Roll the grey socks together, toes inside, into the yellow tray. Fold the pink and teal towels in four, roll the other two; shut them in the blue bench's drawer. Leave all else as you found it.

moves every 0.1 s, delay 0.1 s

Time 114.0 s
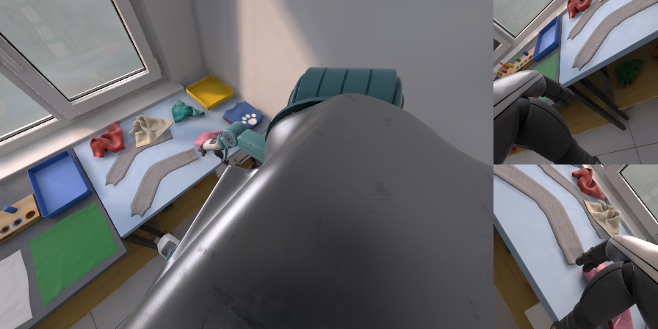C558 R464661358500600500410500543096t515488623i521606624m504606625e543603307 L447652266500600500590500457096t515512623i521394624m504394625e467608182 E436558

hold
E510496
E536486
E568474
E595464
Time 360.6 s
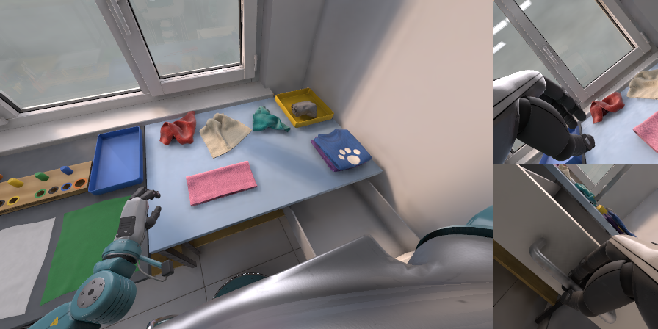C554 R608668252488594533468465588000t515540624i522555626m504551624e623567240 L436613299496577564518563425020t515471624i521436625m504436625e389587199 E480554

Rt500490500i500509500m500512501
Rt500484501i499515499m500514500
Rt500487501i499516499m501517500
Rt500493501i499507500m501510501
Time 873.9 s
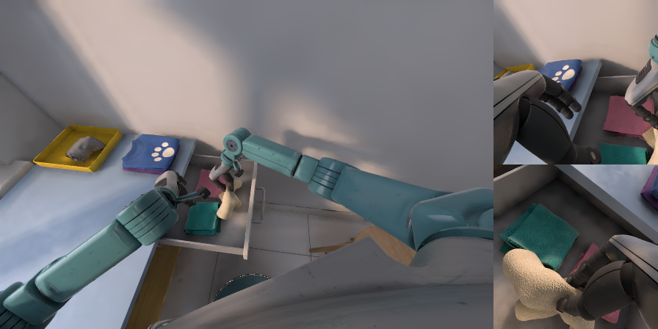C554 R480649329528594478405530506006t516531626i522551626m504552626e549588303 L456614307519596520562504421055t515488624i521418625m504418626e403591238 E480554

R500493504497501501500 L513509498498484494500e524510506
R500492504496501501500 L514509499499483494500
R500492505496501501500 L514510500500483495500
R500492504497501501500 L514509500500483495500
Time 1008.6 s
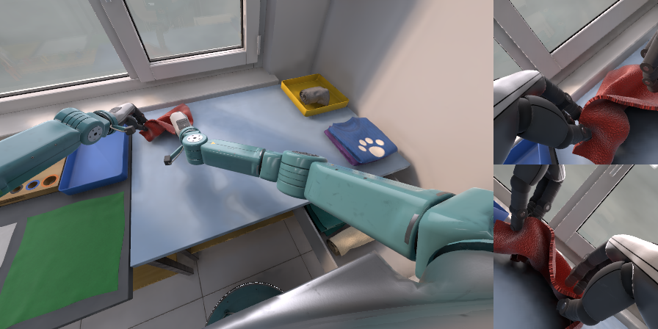C554 R437613372469579553466438571016t515530624i521561625m504561625e528579301 L407607369513594533514531406000t516460625i523445627m504452624e394552261 E480554

Rt500504500i500495500m500495500
Rt500504500i500495500m500495500
Rt500504500i500494500m500495500
Rt500504500i500494500m500495500
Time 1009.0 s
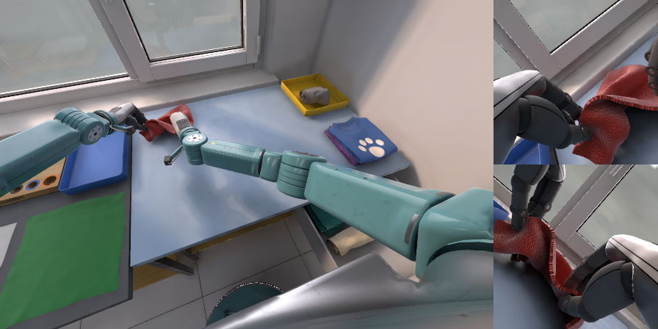C554 R437613372469579553466438571006t515534624i521555626m504555625e528579301 L407607369512594533514531406000t516460625i523445627m504452624e394552261 E480554

Rt500504500i500494499m500495500
Rt500504500i500494498m500495500
Rt500506500m500495500
Rt500504499i500497499m500498499
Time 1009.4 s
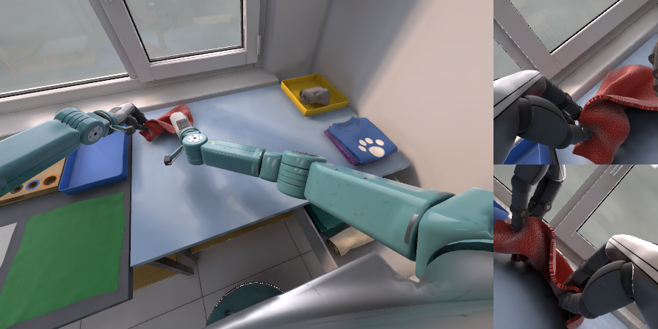C554 R437613372469579553466438571000t515535625i521551626m504550626e528579301 L407607369512594533514531406000t516460625i523445627m504452624e394552261 E480554

Rt501511496i499492497m500496497
Rt501518494i498487495m500493496
Rt501520493i498486494
R500500499i498487495m501494497
R501500499e502498503
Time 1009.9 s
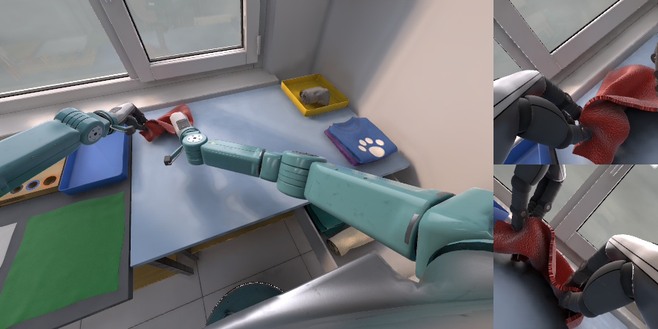C554 R437613371469579553466438571000t516536625i521550625m503547625e528579301 L407607369512594533514531406000t516460625i523445627m504452624e394552261 E480554

R502501498e503498503
R502501498
R501501498
R501501498
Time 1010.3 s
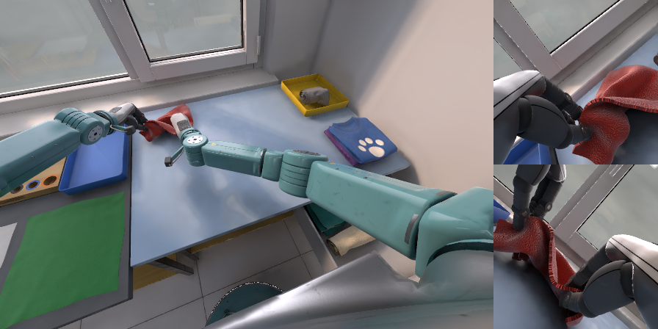C554 R438613371469579553466438571000t515536625i520549625m504547625e528578302 L407607369512594533514531406000t516460625i523445627m504452624e394552261 E480554

R501501498
R501501497
R501501497
R501501498
